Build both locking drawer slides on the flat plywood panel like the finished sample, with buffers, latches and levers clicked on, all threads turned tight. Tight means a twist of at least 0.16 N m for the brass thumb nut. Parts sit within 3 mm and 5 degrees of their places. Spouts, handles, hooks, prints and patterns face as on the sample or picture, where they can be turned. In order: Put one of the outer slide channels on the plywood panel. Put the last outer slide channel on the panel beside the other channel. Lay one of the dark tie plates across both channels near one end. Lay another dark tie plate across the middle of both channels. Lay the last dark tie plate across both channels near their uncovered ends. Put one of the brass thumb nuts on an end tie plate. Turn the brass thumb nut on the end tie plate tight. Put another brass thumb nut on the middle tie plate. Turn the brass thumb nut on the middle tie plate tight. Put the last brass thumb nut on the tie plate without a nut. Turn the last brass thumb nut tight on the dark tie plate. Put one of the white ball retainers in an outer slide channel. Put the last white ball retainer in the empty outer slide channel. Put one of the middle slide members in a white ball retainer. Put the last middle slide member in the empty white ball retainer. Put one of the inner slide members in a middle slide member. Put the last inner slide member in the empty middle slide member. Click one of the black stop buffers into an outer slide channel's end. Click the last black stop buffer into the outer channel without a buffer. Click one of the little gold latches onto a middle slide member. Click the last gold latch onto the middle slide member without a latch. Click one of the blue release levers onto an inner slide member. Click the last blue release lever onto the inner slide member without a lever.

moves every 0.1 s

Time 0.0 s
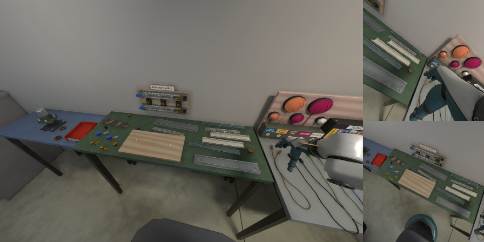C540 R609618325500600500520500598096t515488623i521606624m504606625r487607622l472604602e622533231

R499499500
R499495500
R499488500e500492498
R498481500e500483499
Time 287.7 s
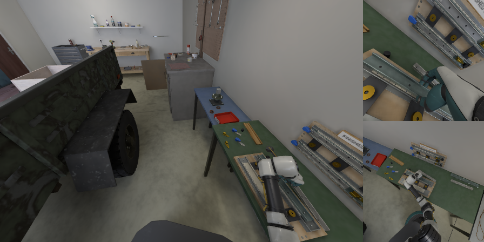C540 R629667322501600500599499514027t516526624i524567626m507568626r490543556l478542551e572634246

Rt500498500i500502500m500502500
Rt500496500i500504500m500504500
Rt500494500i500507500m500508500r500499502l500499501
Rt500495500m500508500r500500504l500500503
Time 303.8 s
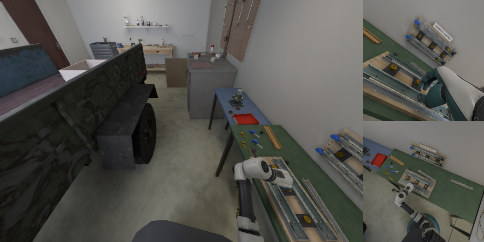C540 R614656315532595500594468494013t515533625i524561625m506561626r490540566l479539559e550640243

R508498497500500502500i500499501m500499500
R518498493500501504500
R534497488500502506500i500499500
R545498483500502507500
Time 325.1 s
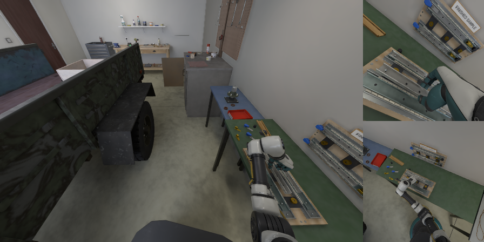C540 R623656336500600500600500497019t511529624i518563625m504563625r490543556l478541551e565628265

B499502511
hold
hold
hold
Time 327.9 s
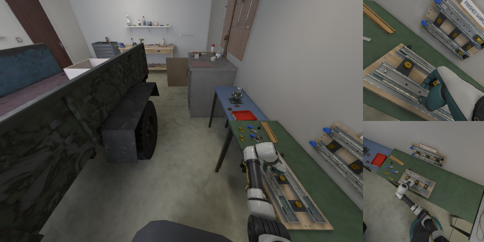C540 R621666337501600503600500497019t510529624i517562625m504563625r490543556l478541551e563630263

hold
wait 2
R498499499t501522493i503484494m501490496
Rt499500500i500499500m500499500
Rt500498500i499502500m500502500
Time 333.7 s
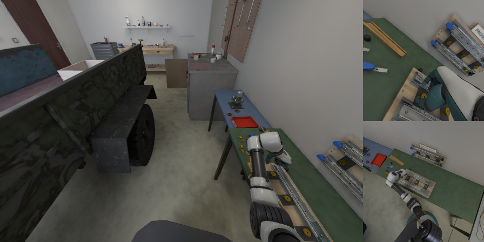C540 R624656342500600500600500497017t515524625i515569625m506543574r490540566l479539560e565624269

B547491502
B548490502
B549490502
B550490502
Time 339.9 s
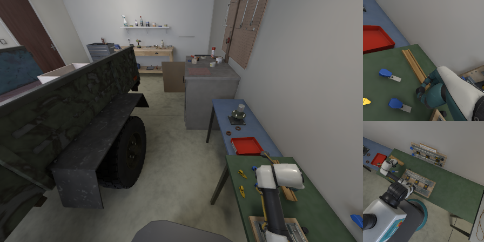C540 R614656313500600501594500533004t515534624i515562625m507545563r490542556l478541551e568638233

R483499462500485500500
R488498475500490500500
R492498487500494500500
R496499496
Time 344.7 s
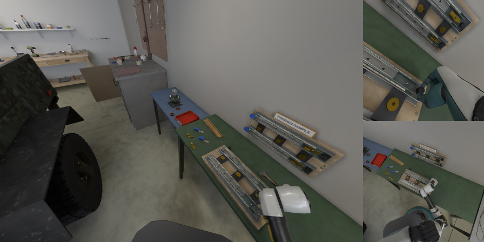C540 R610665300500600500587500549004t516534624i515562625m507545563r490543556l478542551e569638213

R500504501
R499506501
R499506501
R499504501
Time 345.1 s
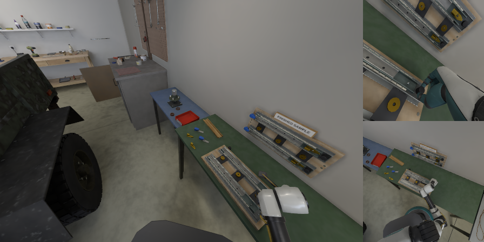C540 R610667301500600500587500549004t516534624i515562625m507545563r490543556l478542551e568638213

hold
R499500500
R499500500
hold
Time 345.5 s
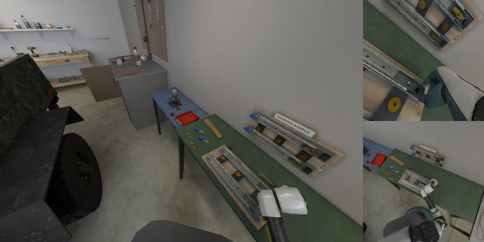C540 R610668301500600500587500549004t516534624i515562625m507545563r490543556l478542551e568638213

hold
hold
R499503501
R499506501
R498509500500500501500
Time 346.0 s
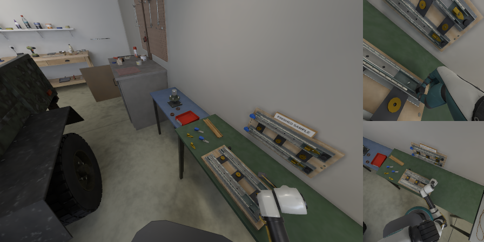C540 R610668301501600500587499549004t516534624i515562625m507545563r490543556l478542551e568638213

R498512500
R499514500
R499517500
hold
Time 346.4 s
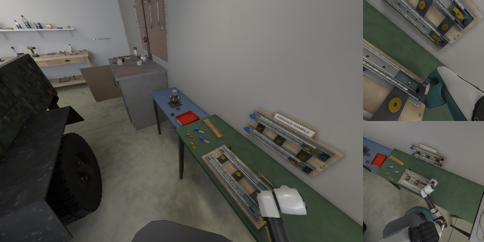C540 R611669302501600501587499549004t516534624i515562624m507545563r490543556l478542551e569638213

hold
hold
R498505500
R498499500
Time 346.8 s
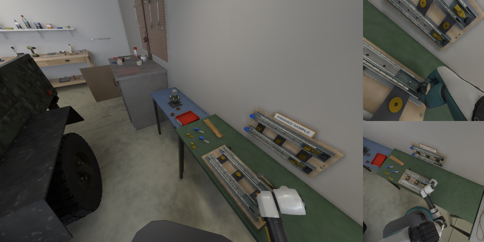C540 R611670301500600501587499549004t516535624i515562624m507545563r490543556l478542551e568638213

R499496500
R498494500
hold
hold
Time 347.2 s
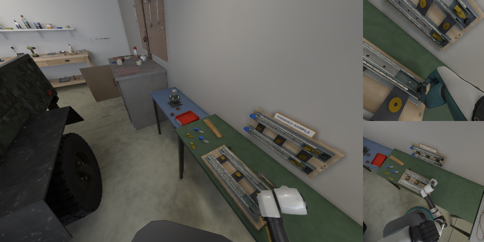C540 R610669301500600500587500549004t516534624i515562624m507545563r490543556l478542551e568638212

R499498500
hold
hold
R499497500t503531486i506471487
R499495500
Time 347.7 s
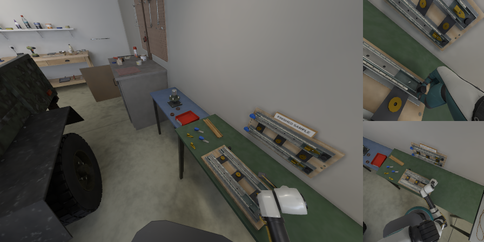C540 R610669301499600500587500549004t516534624i515562624m507545563r490543556l478542551e568638212

R499494500
hold
R499499501
R499502501
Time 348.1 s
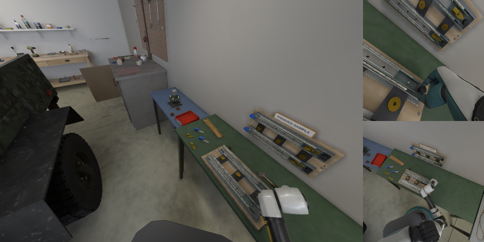C540 R610668301500600500587500549004t516534624i515562625m507545563r490543556l478542551e569638213

R499504501
R499503501
hold
R499500500
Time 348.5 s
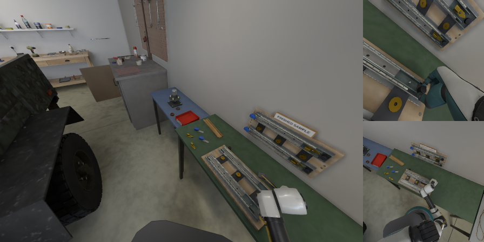C540 R610669301500600500587500549004t516534624i515562625m507545563r490543556l478542551e568638213

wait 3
Rt501516494i503484494
Rt500499500i500499500
Rt500498500i500502500
Rt500496500i500504500
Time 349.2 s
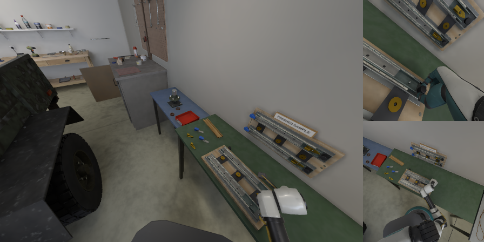C540 R610669301500600500587500549006t516534624i515564625m507545563r490543556l478542551e568638212

Rt500490500i500507500m500500502r500499502l500499501
Rt500488501i500509501m500499506r500500504l501497503
Rt499487501i500510501m500498507r500499504l501498505
Rt498486502i499511501m500499507r500498506
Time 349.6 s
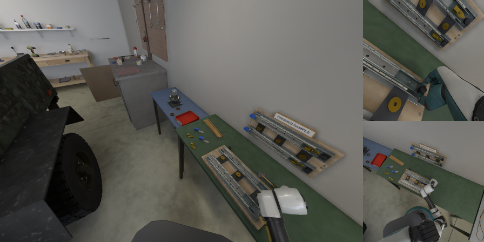C540 R610669301500600500587500549008t516531623i516566624m507543568r490542559l479539554e568638213

Rt498485502i499512501m500500502r500498505l500500503
Rt498484502i498513501m500500502r500499504
Rt498483502i498513502m500500502l500500502
Rt498482503i498514502r500500502
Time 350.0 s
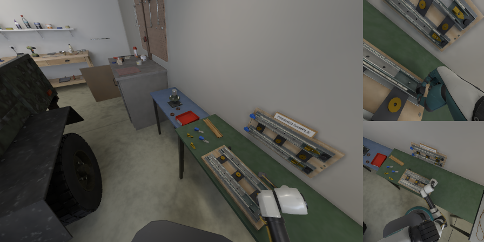C540 R610668301500600500587500549011t515530623i516568624m507543572r490541565l479539557e568638213

Rt499493502i499505501m500501503l500500502
Rt500501501i500498500m500501500r499500500l500500501
R499501500t501506499i501493499m500500497r500500497l500501498
R499498500t501505499l501501497
R500494501t500501500i500496500m500500497r500500497
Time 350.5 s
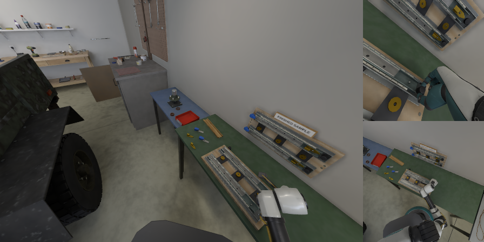C540 R610669301499600500587501549007t516532623i516565624m507543571r490541564l478540557e568638213

R500492502t499496501i499504501m500500497r500500497l501501498
R500495502m500501498r500501498l500500499
R500499501t499498501i499503501m500500501r500500501l500500501
Rt500494501i500503501m500500503
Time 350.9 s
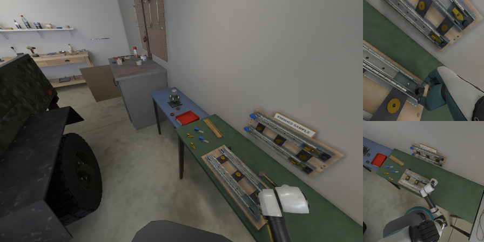C540 R610667301500600500587500549012t515529624i515568625m507544568r490541561l479540555e569638213

R499500501
Ri500502500m500500502r500500502l500500502
Rm499500502r500500502
Ri499502500m499500502r500500502
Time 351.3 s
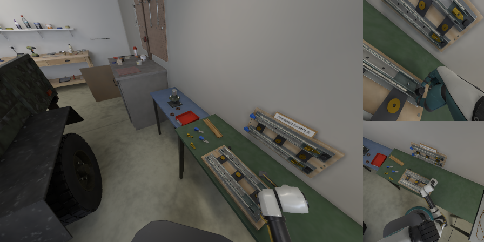C540 R610667301500600500587500549017t515524625i515568625m506543572r490541564l478540558e569638213

Rm500500502r500500502l500500501
Rt500506500i500496500m500500502l500499502
Ri500496500
Rt500506500i500495500
Rt500506500i500495500
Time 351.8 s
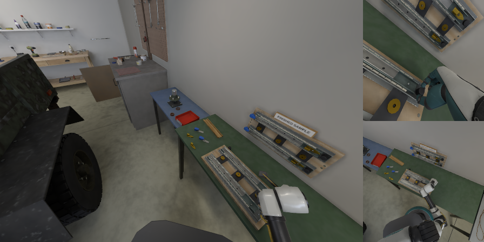C540 R610667301499600500587500549011t515528625i515565625m506543574r490541566l478539560e569638213

R499499500t500505500i500495500
R499499500t500500499i501495500
Rt500509497i501492497
Rt502526490i504476490m500500497r500500497l501500498
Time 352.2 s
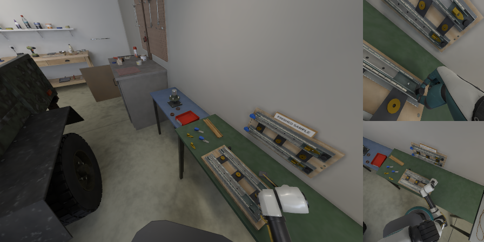C540 R610667301500600500587500549008t515530625i516562626m506543574r490541566l478539560e569638213

Rt505540481i507464480
Rt506543477i508462477m500500497l501501497
Ri508461477m500500497r500500497l501500497
Rm500500497
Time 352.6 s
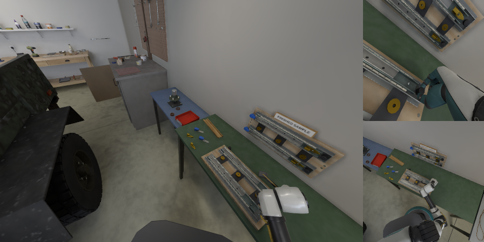C540 R610667301500600500587500549004t515533624i516561625m506543571r490541563l479540557e569638213

Ri508461476m500500497r500500497l500500498
Rt506540478i508460476m500500497r500500497l500500498
hold
Rm500500497r500501497l500501498
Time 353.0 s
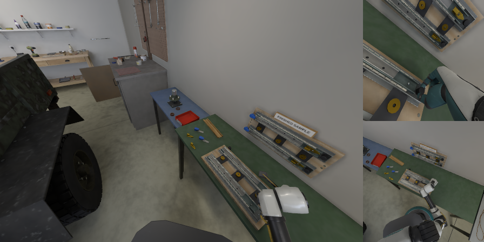C540 R610667301499600500587501549004t515534624i516561625m506544568r491540560l479539554e569638213

hold
Rm500500497l500501498
R499501501r499501498
R499504501
R499507500t507540478m500501499r499501499l500501499
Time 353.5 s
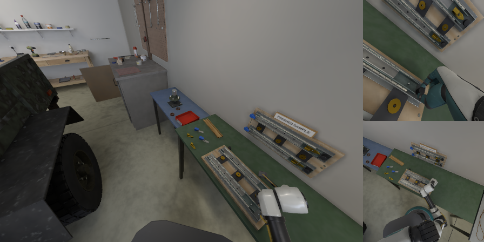C540 R610668301500600500587500549004t515534624i516561625m506544564r490542556l479541552e569638213

R499510500
R500513500
R500516500
R500518500
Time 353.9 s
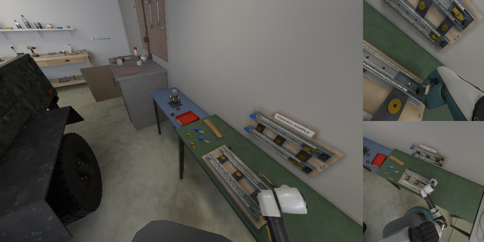C540 R611668302501600501587499549004t515533624i516561625m506545563r490542556l478542551e570638214

R500521500
R499521500
Rt506542478i508462478r500501499
R499518499
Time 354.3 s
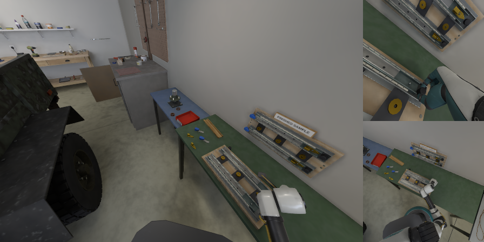C540 R612670303501600502587498549005t514532624i516560624m506545563r490543556l478542551e570638215

hold
hold
R499508499
R499500499
R500497499
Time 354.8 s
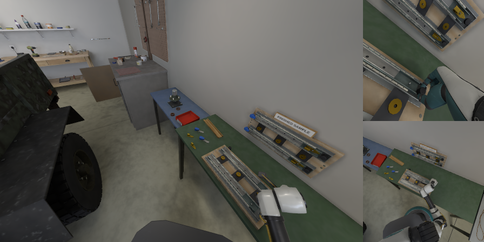C540 R611669302500600500587500549005t514532624i516560624m506545563r490543556l478542551e569638214

R499496499
hold
R499496500
R499496500
hold
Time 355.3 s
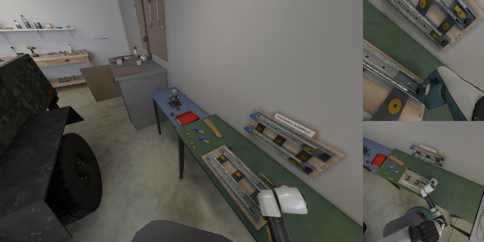C540 R610669301499600500587500549005t514532624i516560625m506545563r490543556l478542551e568638213

hold
R499498500t503523491i504479491
R499499500t500499500i500499500
Rt500498500i499502500
Rt499496500i497504500
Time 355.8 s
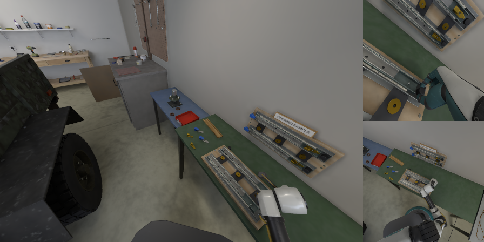C540 R610669301500600500587500549008t515530624i517562625m506545563r490543556l478542551e568638213

Rt500493500i498507500m500499503r500499502l500499501
R499498500i498508500m500500506r500498506l501497503
R499493500t500492500i497509500m500498507r500499504l501498505
R499486500i498510501r500497504l500499503
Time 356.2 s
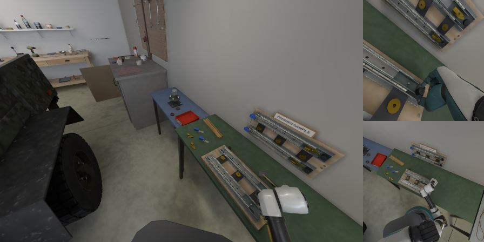C540 R610667301500600500587500549016t515526624i515569625m507543569r490541560l479539555e569638213

R499476500t500493501i498508501m500499504r500499505l500500502
R499470501t501503500i501498500m500501504r500499505l500500504
R499473501t501515497i502485497m500501501r500501502l501500503
R499482500t501506499i502494499m500501502r500501502l501500503
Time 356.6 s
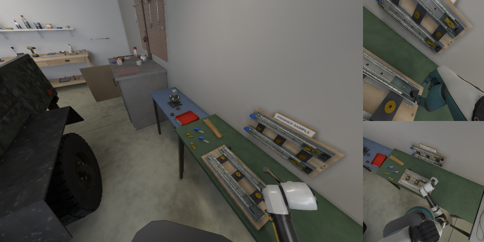C540 R610658301500600500587500549009t515530623i516565624m507543573r490540565l479539558e573636215

R499490500t501515496i502485496m500500499r500501499l501500500
Rt500499501i500500501m500500501r500500501l500500501
R499498501t501508498i501491498m500500498r500500498l500500498
Rt499489503i498509503m500500502r500500501l500500501
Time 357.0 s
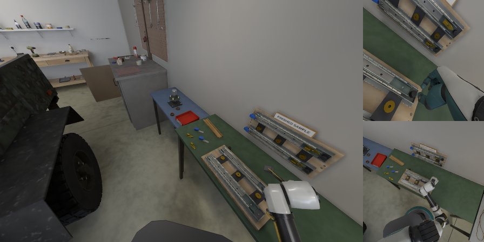C540 R610656301499600500587500549000t516536622i517559623m507543572r490540564l479539558e574636215

Rr500500501
R497499506500497500500
R494499515500493500500
R489499528500486500500t500499500i500501500
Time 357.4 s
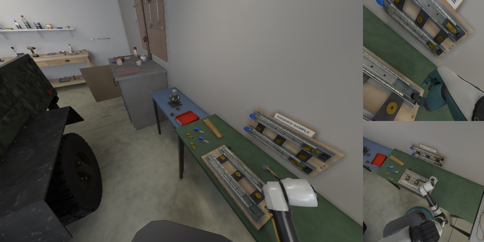C540 R609656305499600500584501554015t515525624i515568626m507543575r490540566l479539559e573637217

R484499542500479500500
R481499552500474499500
R479499557501472499500
R479499557501472500500
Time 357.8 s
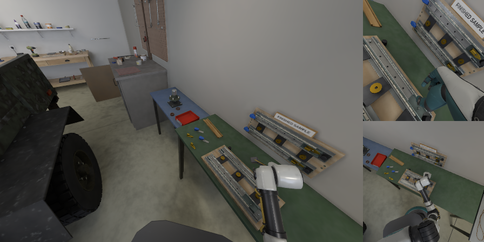C540 R602656324500600500561500579015t515526624i515568626m507543575r490540566l479539559e565639232

R480498556500472500500
R480498555500472500500
R480498555501472500500
R479498556501472500500
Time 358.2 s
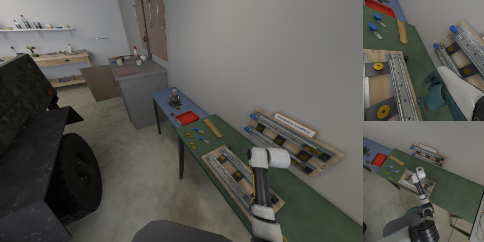C540 R595656346500600499527500596015t515526624i515568626m507543575r490540566l479539559e562636251

R479498556501472500500
R479498556501472500500
R480499555501472500500
R481498552501474500500
